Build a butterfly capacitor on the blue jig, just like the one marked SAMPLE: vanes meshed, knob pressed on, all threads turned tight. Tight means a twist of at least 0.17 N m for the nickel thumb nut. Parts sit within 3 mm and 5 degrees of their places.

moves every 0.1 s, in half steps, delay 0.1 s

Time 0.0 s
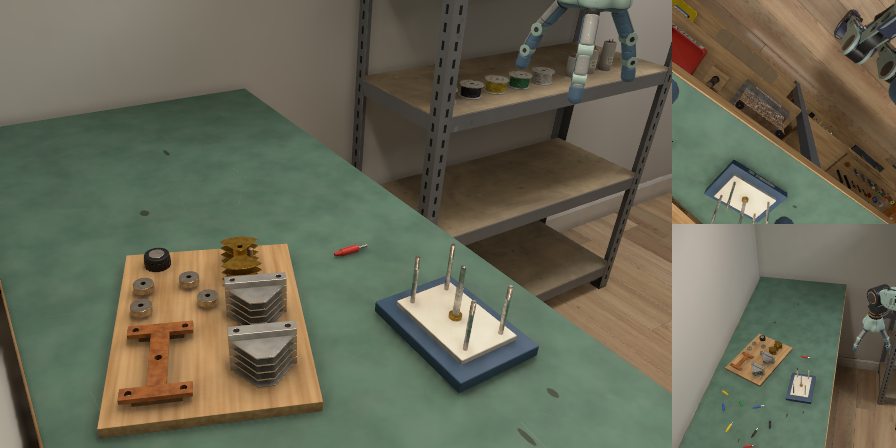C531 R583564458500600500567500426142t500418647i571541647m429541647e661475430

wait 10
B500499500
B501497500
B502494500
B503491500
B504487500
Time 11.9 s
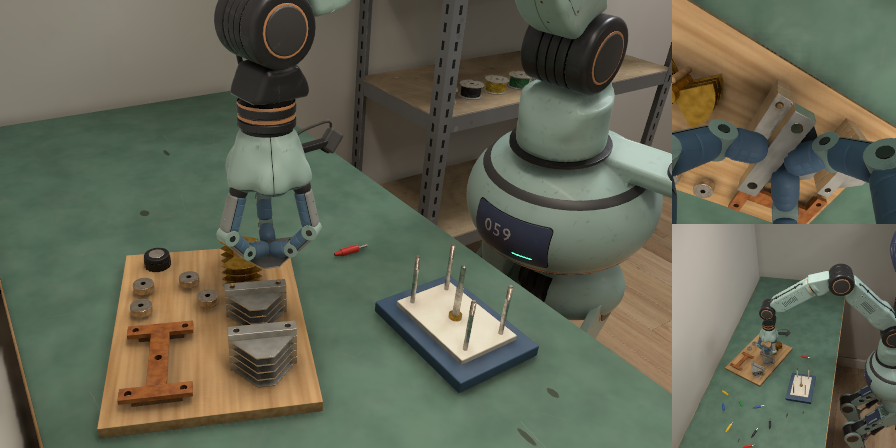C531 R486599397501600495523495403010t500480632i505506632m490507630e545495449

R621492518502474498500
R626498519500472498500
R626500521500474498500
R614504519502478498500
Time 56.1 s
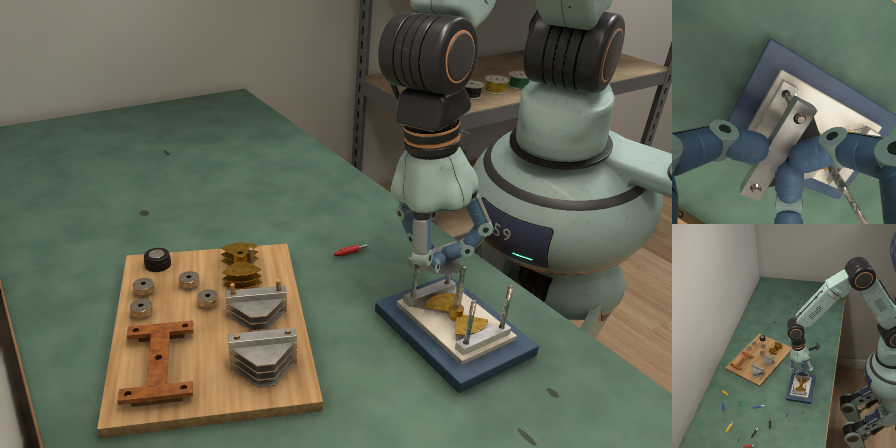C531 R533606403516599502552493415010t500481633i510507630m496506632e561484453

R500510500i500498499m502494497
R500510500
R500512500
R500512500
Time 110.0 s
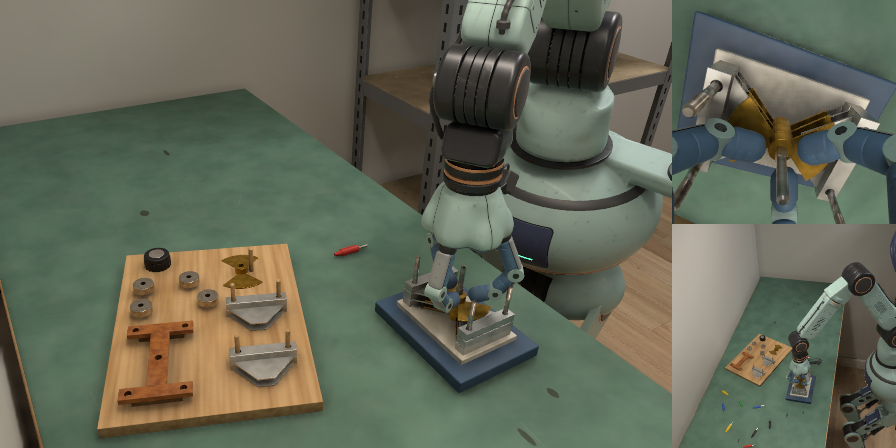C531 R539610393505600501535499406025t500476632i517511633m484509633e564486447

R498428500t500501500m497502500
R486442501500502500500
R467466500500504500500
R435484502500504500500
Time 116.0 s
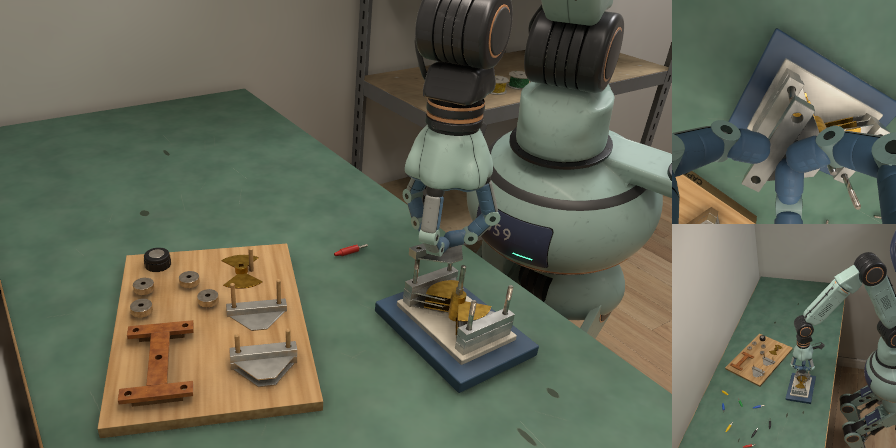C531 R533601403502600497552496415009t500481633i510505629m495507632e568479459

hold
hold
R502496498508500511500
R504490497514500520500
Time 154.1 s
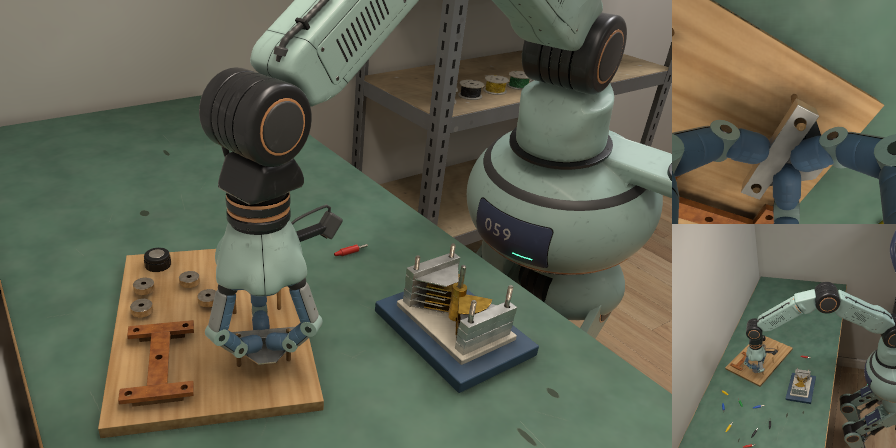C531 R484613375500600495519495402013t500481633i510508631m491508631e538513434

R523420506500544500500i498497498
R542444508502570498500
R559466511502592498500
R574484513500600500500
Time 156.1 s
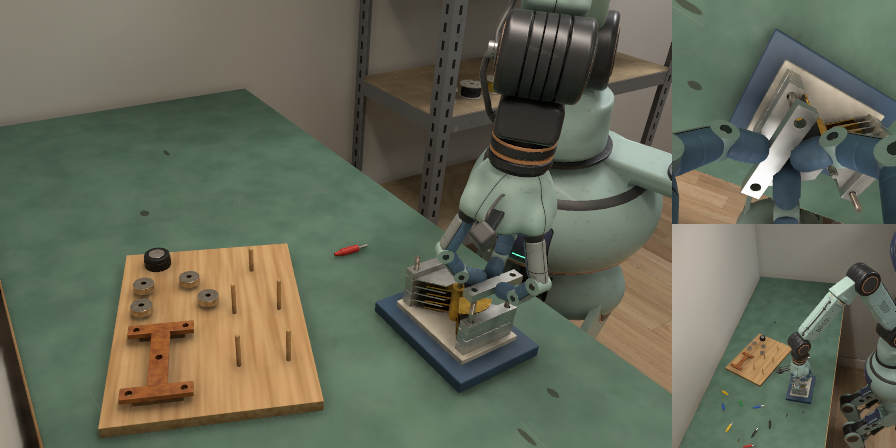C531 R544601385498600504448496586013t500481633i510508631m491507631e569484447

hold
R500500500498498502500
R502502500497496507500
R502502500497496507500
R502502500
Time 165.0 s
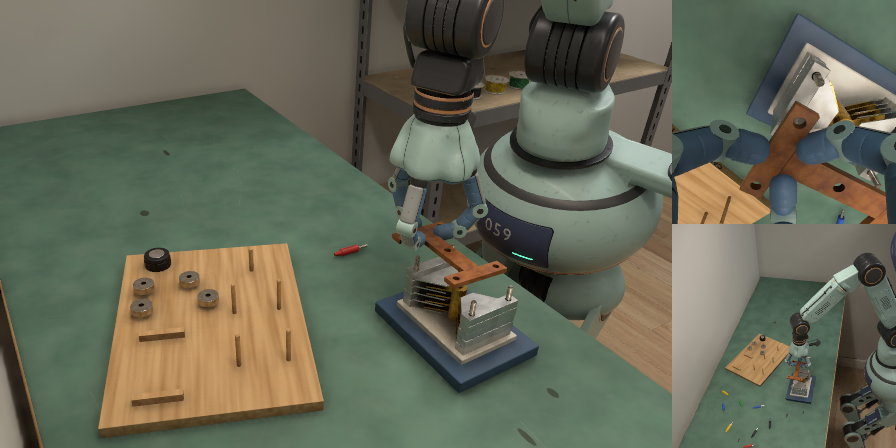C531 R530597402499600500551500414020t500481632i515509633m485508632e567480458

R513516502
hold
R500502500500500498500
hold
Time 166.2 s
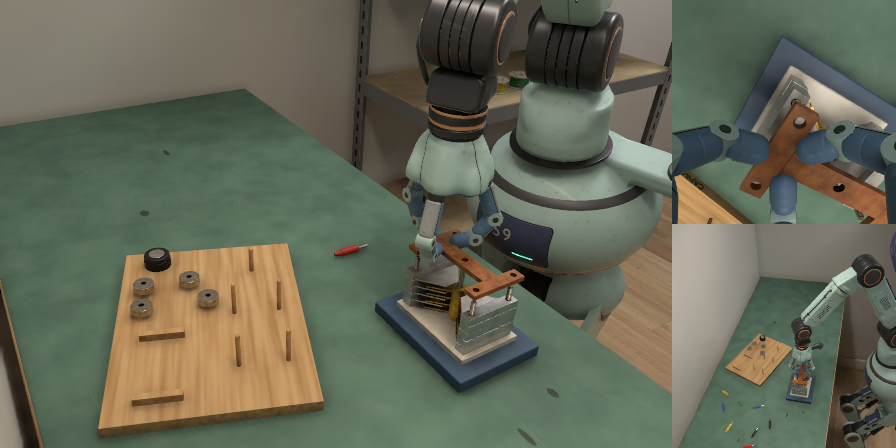C531 R533601403502600504553502415020t500481632i515509633m485508632e567481456

R500510500
R500512500t500508495i487494491m512495493
R500512500
R500510500
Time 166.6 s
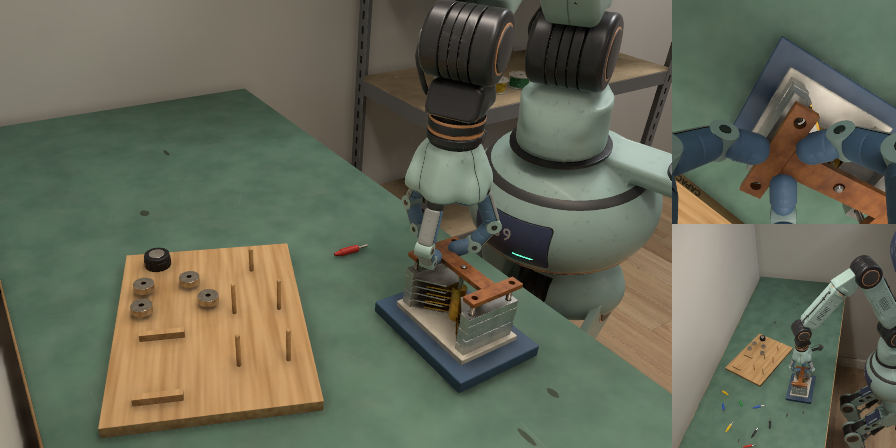C531 R533604403502600504553502415020t500481632i515509632m485508632e566481455

R500510500
R500512500
R500512500
R500510500
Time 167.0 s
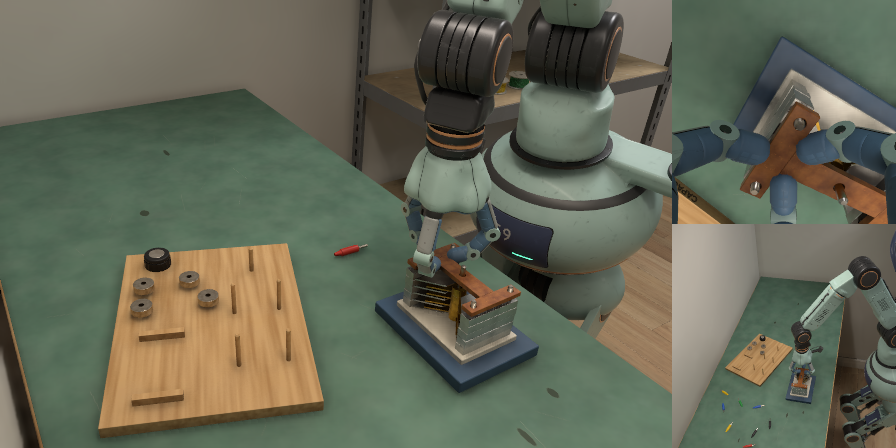C531 R533606403502600504553502415020t500481631i515509632m485509632e565482454

R500510500
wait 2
Rt500506496i489495493m510496494
R500500500t500502499i496498498m504498498
R500498500t500499500i501500500m499500500
R500496500t500497500i502501500m498501500
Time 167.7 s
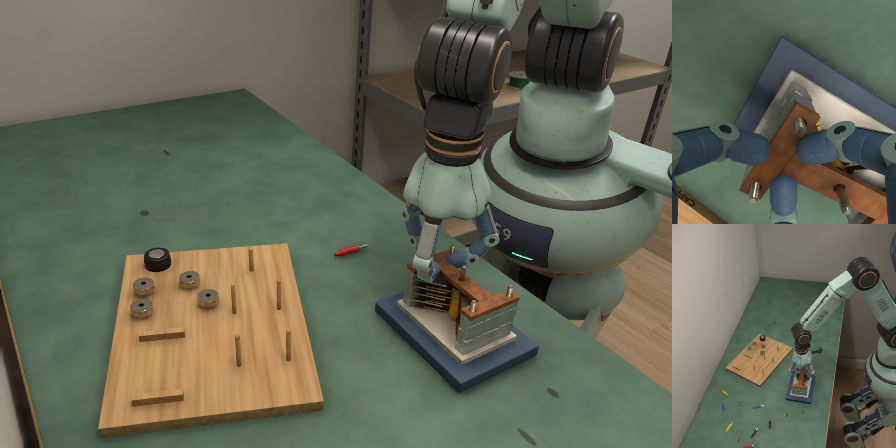C531 R533607403502600504553502415020t500481631i515509633m484509632e565483453

R500486500t500495500i504502500m496502500
R500474500t500490502i509505500m492505500
R500454500t500493501i508505500
R500442500t500496500i505503499
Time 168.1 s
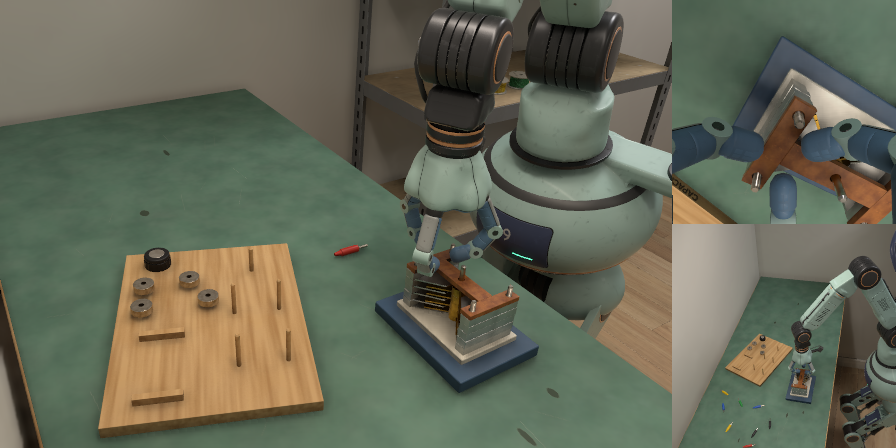C531 R533604403502600504553502415030t500476632i519511633m480511632e566482455

R500450500m498501500
R500466500
R500484500
Rt500501501i500500501
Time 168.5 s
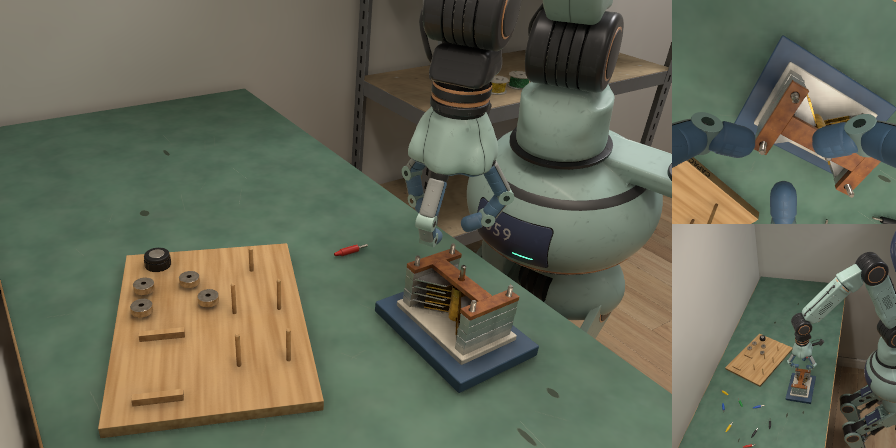C531 R533594403502600504553502415041t500471632i524514632m475514632e569479460

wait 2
Rt500498502i502501502m498501502
Rt500487510i511507510m489507510
Rt500469515i528516515m472517516
Rt500456512i538522512m462522512
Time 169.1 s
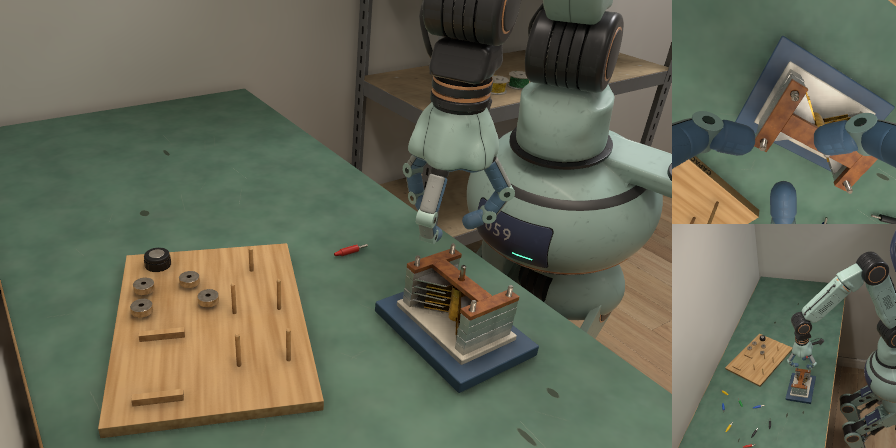C531 R533594403502600504553502415046t500469636i527516636m473515636e569478460

Rt500463504i535520504m465520504
Rt500476499i522513499m478513499
Rt500488498
hold
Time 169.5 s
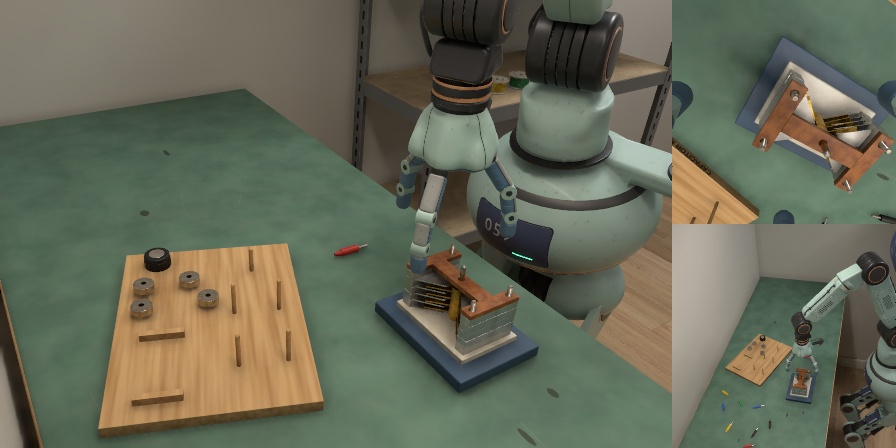C531 R533594403502600504553502415139t500424648i567539648m432539647e569478460

Rt500497500
R496500499500498500500t500510501i492495500m508495500
R482498499500492500500t500513500i490494500m510494500
R461498499498482500500t500511499i491494499m509495499
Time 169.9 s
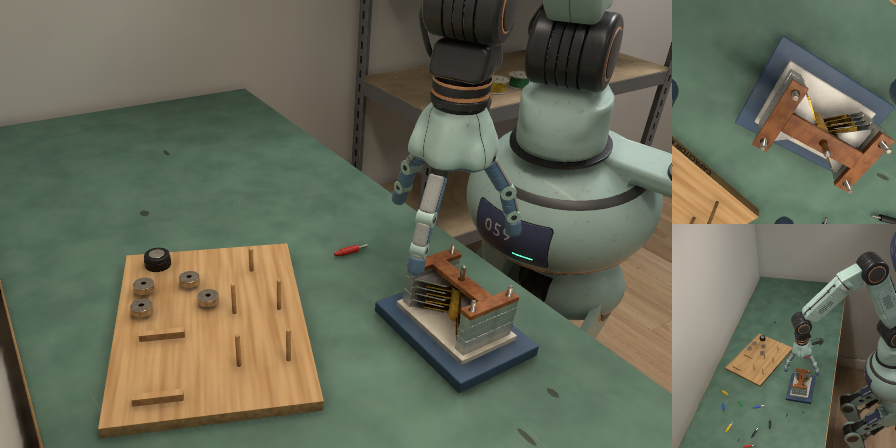C531 R533594403502600504554502416142t500420648i569540647m431540647e569479460

R430500497498470500500t500507498i492495499m508495499
R406500495498456500500t500505499i491494499m509495499
R389500494498444502500t500505500i490494500m510494500
R379500494498436502500t500506500i489494500m510494500
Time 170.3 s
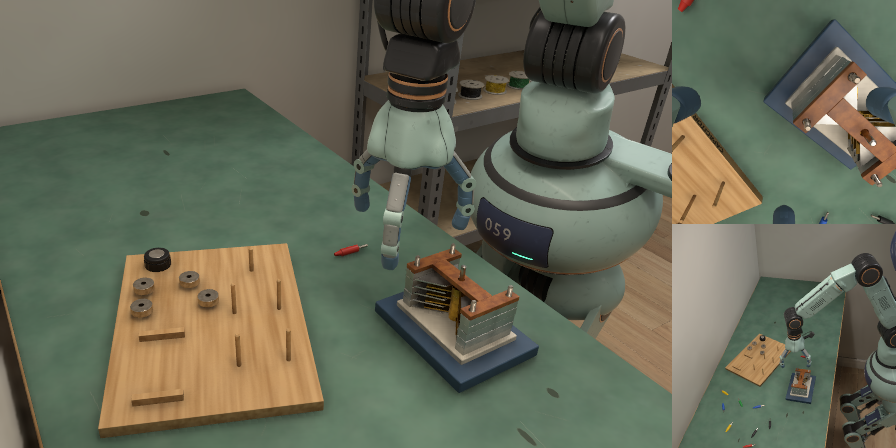C531 R519593403501600503571501429116t500433646i557532646m443533647e563481457

R379502496498436500500t500507500i489494500m511494500
R377510497498434500500t500508500i489494500m511494500
R377526495498434502500t500508500i489494500m511494500
R381542494496438503500t500508500i489494500m510494500
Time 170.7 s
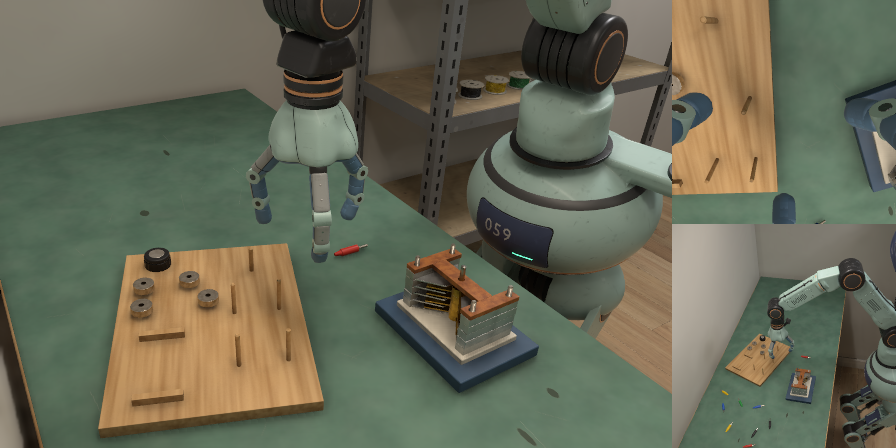C531 R492594402501600502596500472091t500441647i544525646m456526646e550490451

R389554494496446501500t500508500i490494500m510494500
R410552497498458502500t500509500i490494500m510494500
R440538497498472502500t500511500i490494500m510494500
R467522498498484502500t500512500i492495500m509495500
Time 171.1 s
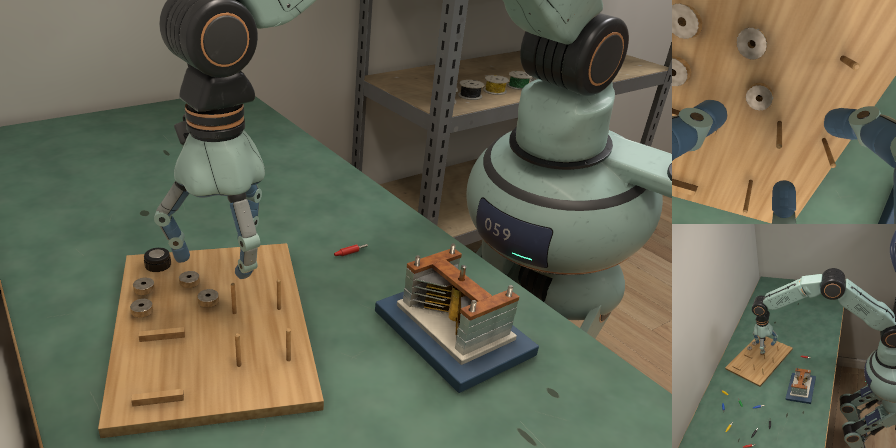C531 R469604401501600501599499512066t500451647i532518646m467519647e534506446

R487510498t500512500i496498500m504497500
Rt500512500i497498500m503498500
Rt500503500
Rt500504499i492495498m509495498
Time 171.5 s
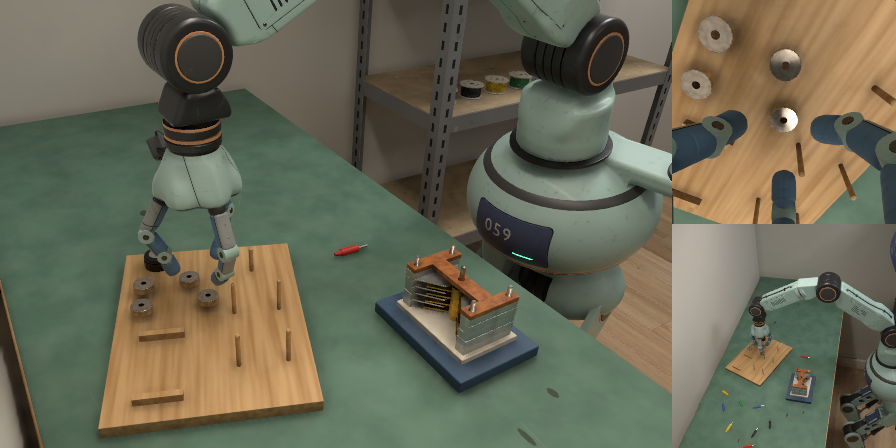C531 R464607401500600500598500519045t500466647i525514646m475514647e531510446

Rt500501500i499500500m502499500
Rt500508498i493496497m507496497
R500500500500502500500t500504501i503502501m497502501
R500500498500512500500t500502500i499499500m501500500
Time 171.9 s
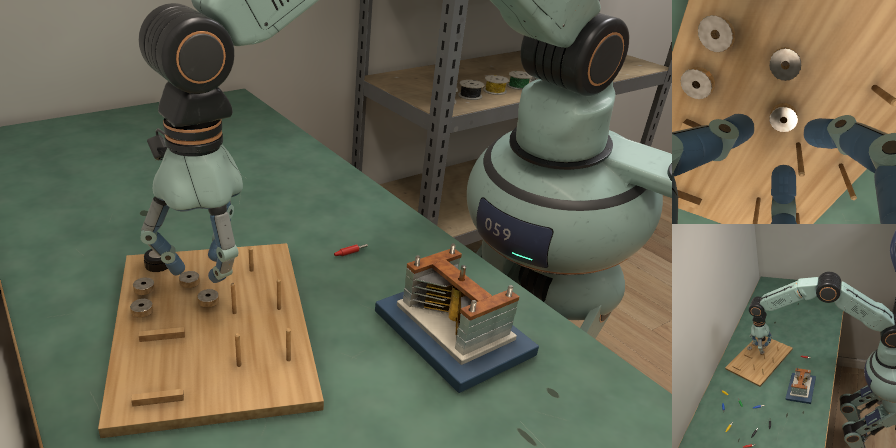C531 R464607401500600500598500519036t500470646i521512646m480512646e531510446

R500502498500520500500t500500501i504503502m496503502
R500510498500516500500
R500522500
R500540500
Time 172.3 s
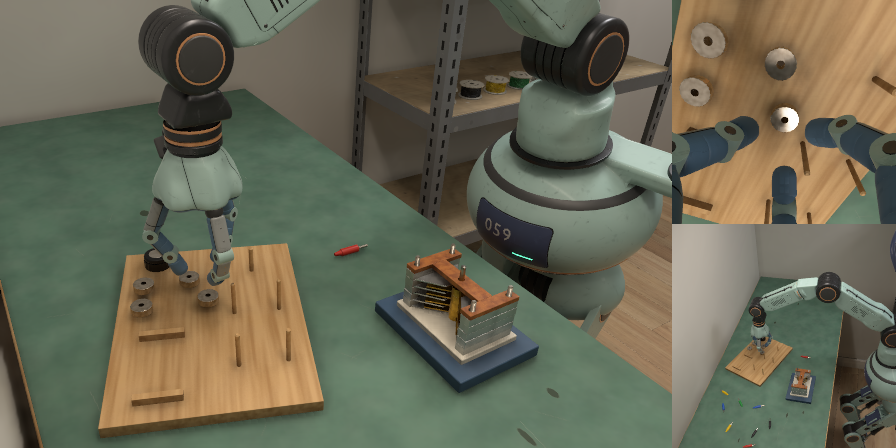C531 R464608401500600500600500509036t500472646i522513646m478513647e531510445

R500550500i501500500m499500500
R500544500
R500528500
R500514500
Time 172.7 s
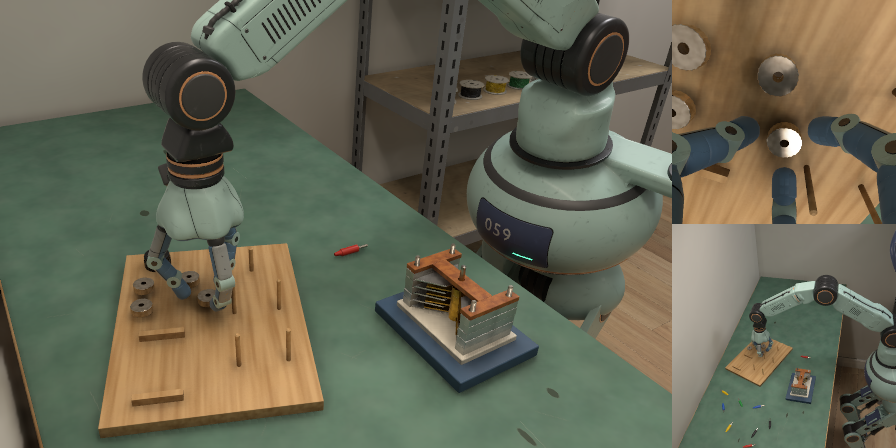C531 R464617401500600500600500508038t500473647i523514647m477514647e529514444

hold
hold
Rt500505500i496498500m505497500
hold
Rt500505500i496497500
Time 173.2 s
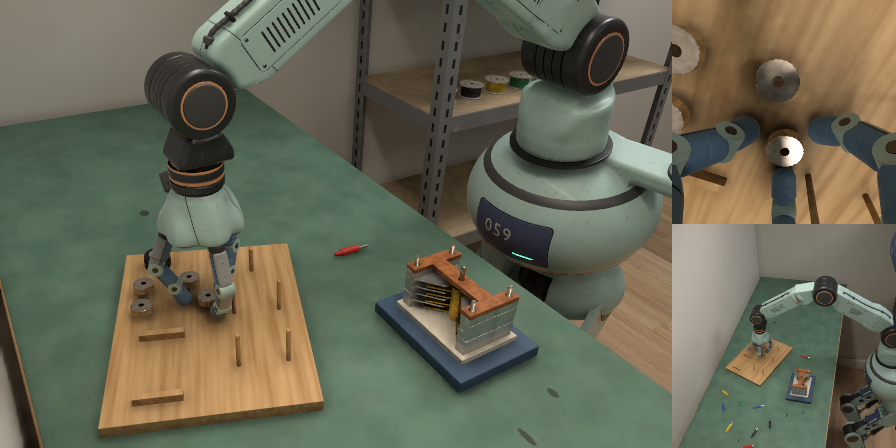C531 R464619401500600500600500508037t500474647i523513647m477513647e528515444

Rt500505500i496497500m505497500
Rt500505500i496497500m505497500
Rt500505500i496498500m505497500
Rt500505500i495498500m505497500
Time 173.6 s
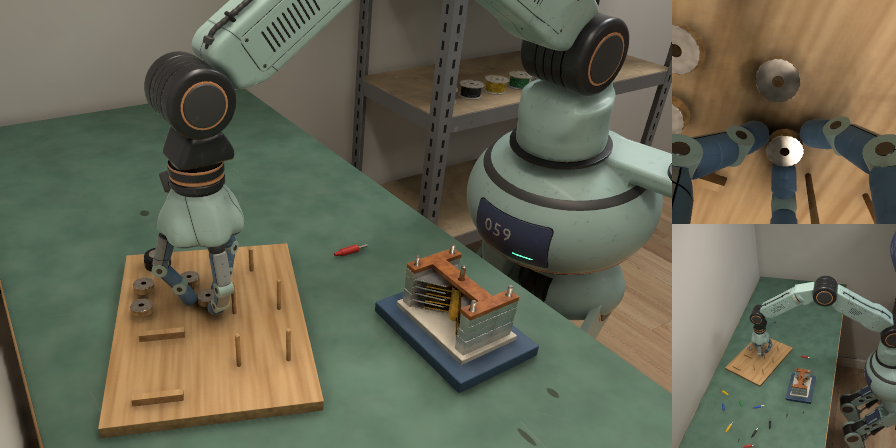C531 R464619401500600500600500508024t500480647i518510647m483510647e528515444

Rt500502499i497499499m503498499
Rt500506497i491495495m509495495
Rt500511494i485491491m516491490
R500492500t500513494i484491491m517490490
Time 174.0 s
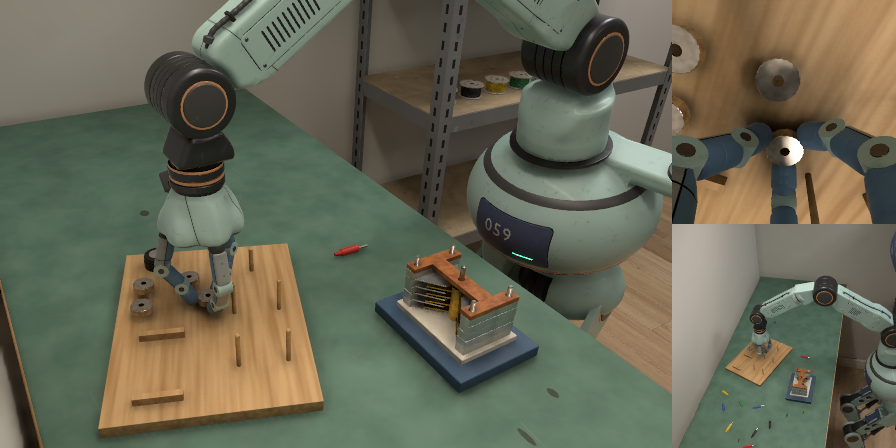C531 R464619401500600500600500508020t500482647i516509646m485509647e528515444

R500476500
R500454500
R500432500
R510420500500496500500
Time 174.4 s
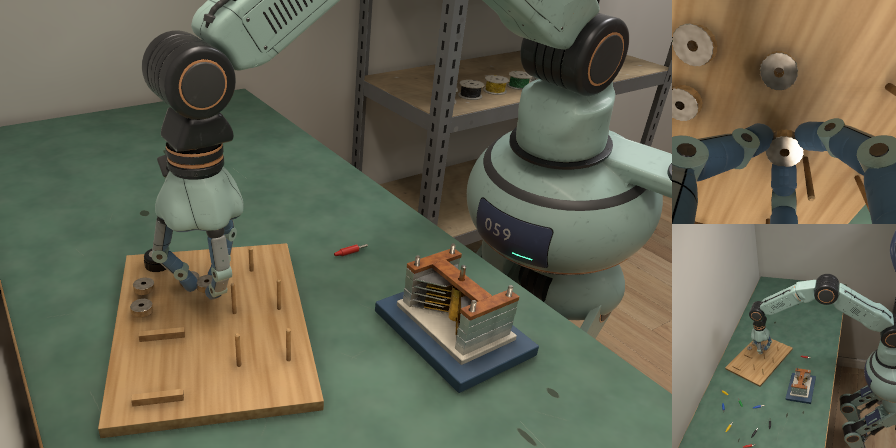C531 R464612401500600500600500508018t500483646i516508646m485508646e530512445

R529416501500492500500
R557430501502486500500
R587452500502478498500
R610470500502468498500
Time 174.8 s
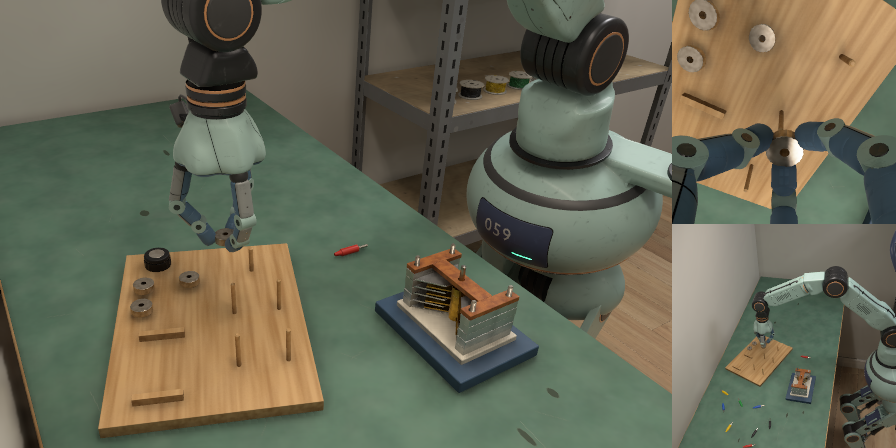C531 R473596401499600500599501517018t500483646i516508646m485508646e537502448

R620488502500458500500
R623498503500454500500
R629500502502452498500
R620500500502456498500
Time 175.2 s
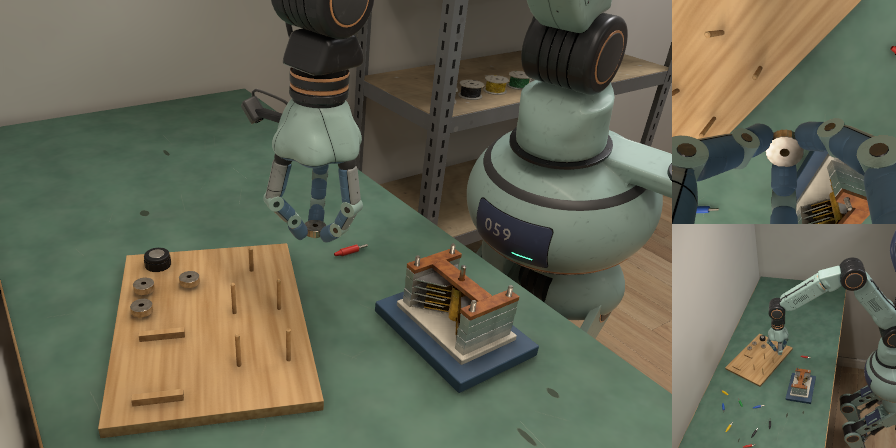C531 R500593401499600500589501546018t500483646i516508646m485508646e553488453

R616502501502462498500
R600506502500472498500
R571512501500480498500i484493492
R541518500502488498500
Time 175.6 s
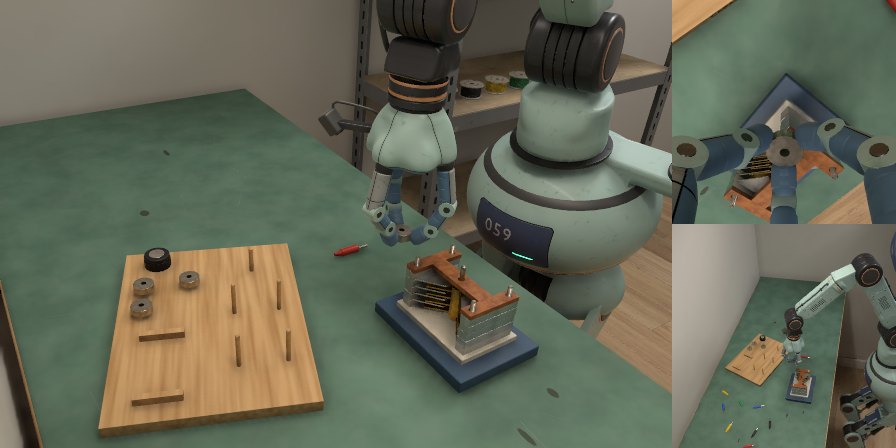C531 R523594401499600500574501567018t500483646i516508646m485508646e565481457

R516522499
R504518499
R500508500
R500502500
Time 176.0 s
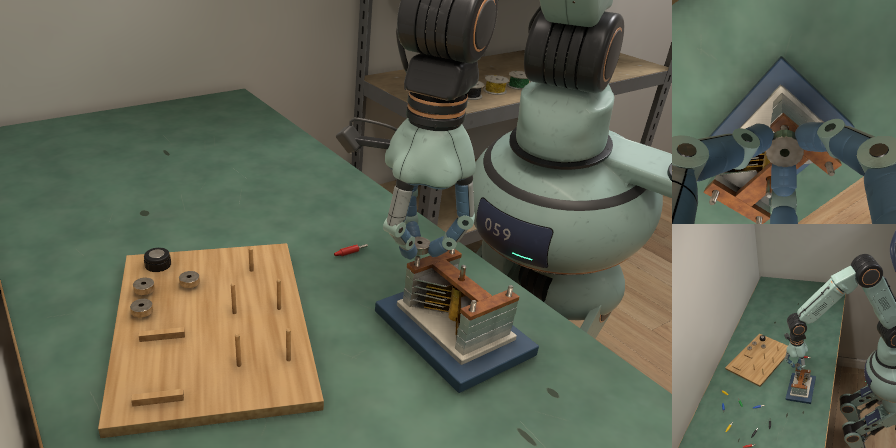C531 R527598400500600501571499570018t500483646i515508646m485508646e566481457

hold
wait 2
R498502498
R498506498
R500510500
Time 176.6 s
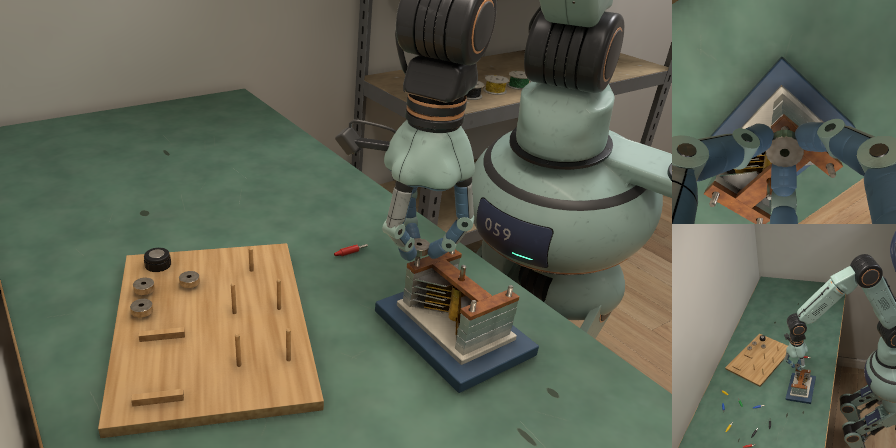C531 R527598400500600501572499570018t500483646i515508646m485508646e565481456

R500512500
R500510500
R500510500
R500508500
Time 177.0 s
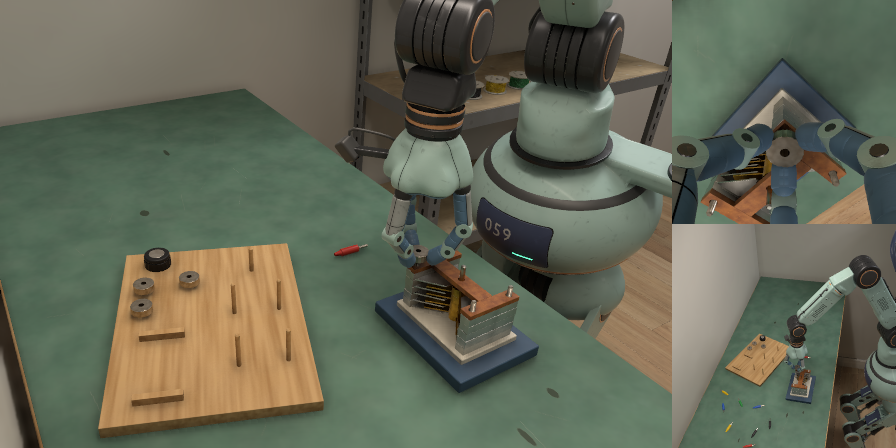C531 R527601400500600501572499570018t500483646i515509646m485508646e565482455

hold
hold
R500500500500528500500t500511495i485494493m515490491
R500500500500558500500t500510495i487494493m514491492
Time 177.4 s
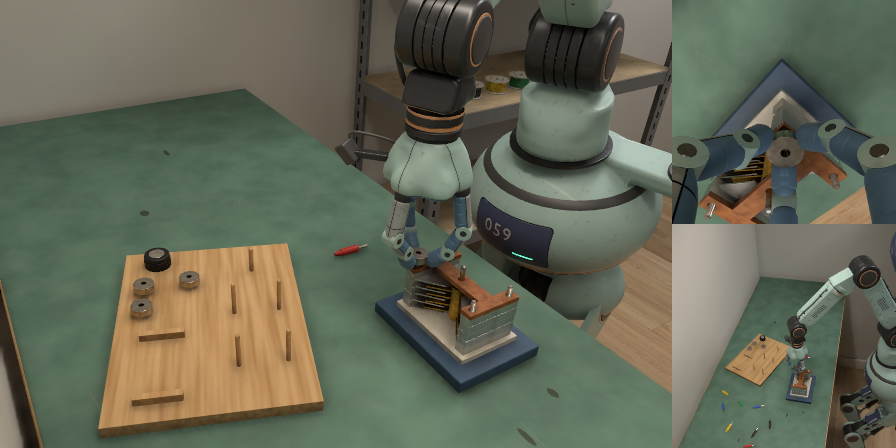C531 R527601400500600501573499568018t500484646i516509646m485509646e564482455

R500502500500586502500t500509496i487495494m513491493
R500502500500604502500t500508496i488495494m512491493
R500500500500612500500i488496494
R500500498500616500500i488496495m511492494
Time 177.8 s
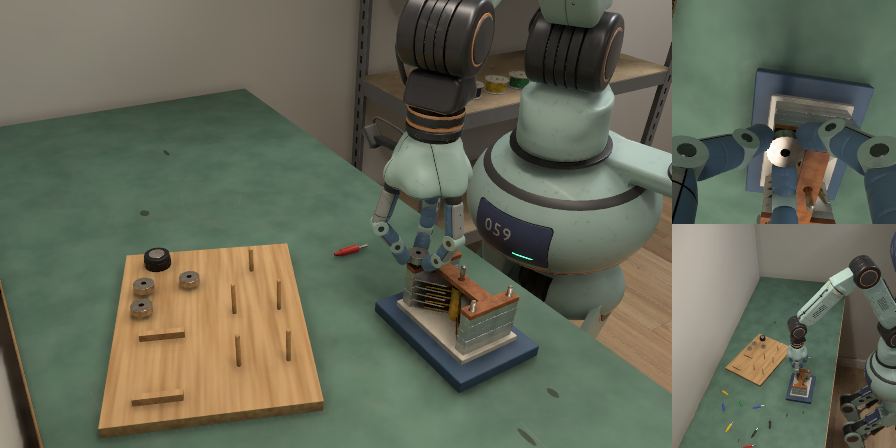C531 R527601400500600501600500506019t500483646i516509646m485509646e564482455

R500502498500614500500i489496495
R500500498500614500500t500508496
R500500498500614500500
R500502498500616502500i489497495
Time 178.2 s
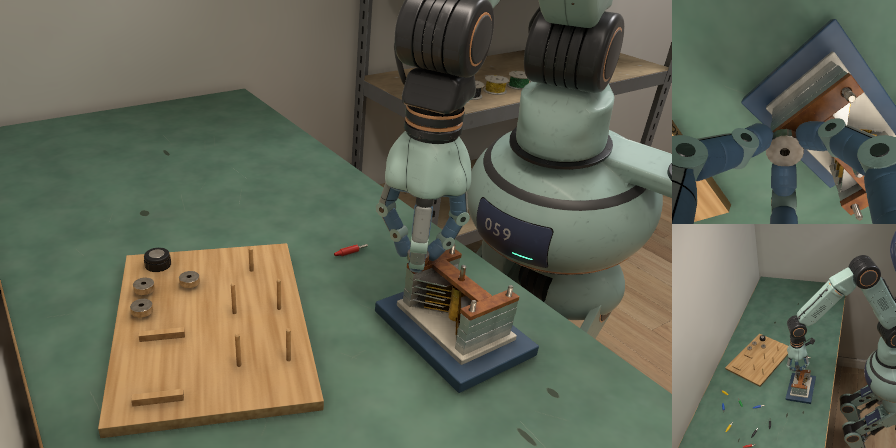C531 R527601401500600501569500428019t500483646i516508646m485508646e564482455

R500500498500614502500
R500500498500616500500
R498500498500616500500
R498500498500616500500
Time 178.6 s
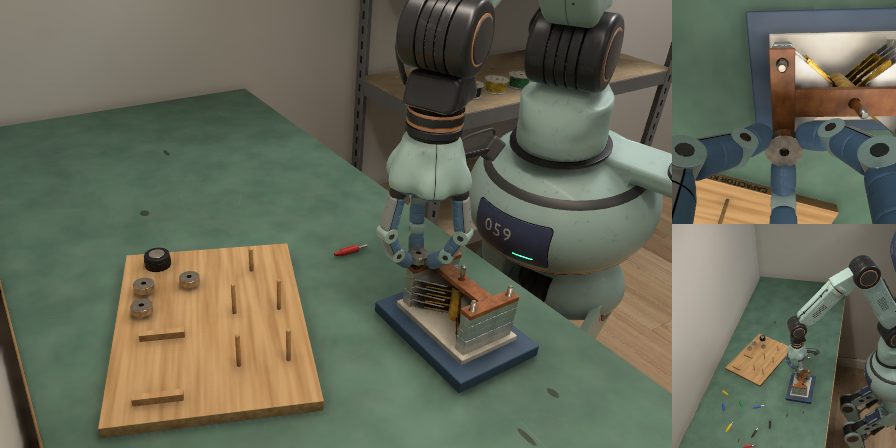C531 R527601401500600501489501401019t500483646i516508646m485508646e564482455

R500500498498616500500
R498500498498614502500
R498500498500616502500
R498500498500616500500
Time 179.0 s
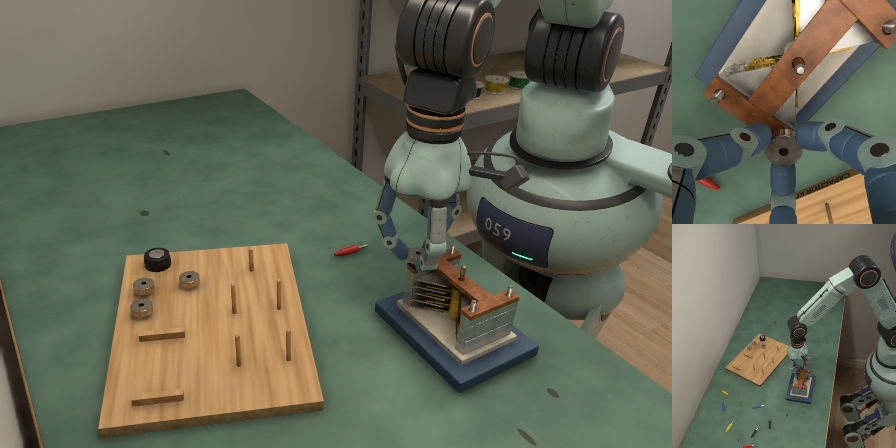C531 R527601401500600501417500444019t500482646i516508646m485508646e564482455

R498500498500614500500
R498500498500614500500
R498500498498616502500
R498500498498614502500
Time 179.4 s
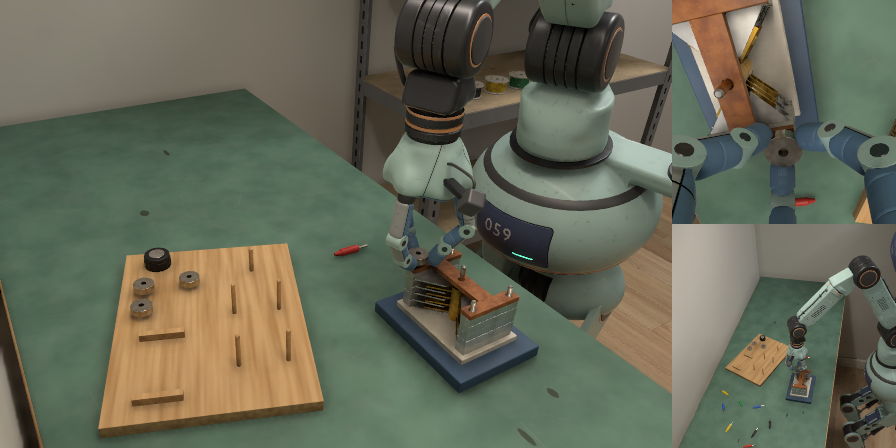C531 R527601400500600501404500528019t500482646i515508646m485508646e564482455

R500500498500616500500
R498500498500616500500i491497496m512494494
R498500500500616502500
R498500500500616502500
